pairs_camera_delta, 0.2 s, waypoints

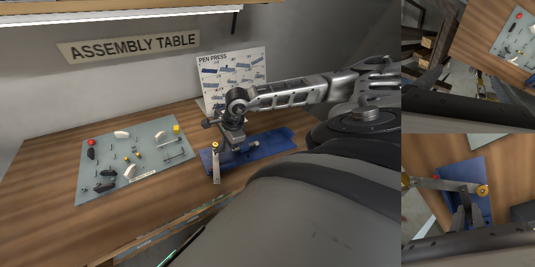R 99 52 521, 0 67 74, -31 -71 64, 17. L -530 56 77, 0 67 74, 79 -46 41, 110. Base. Head -38 48. Camera 1344, 0 -67 -74

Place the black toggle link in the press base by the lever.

R: position x=+0 y=+0 z=+0 rotation rx=+0.0 ry=-0.1 rz=-0.3 grip=-17 | L: position x=+0 y=+0 z=+0 | base forward=+0 left=+0 turn_left=+0.0
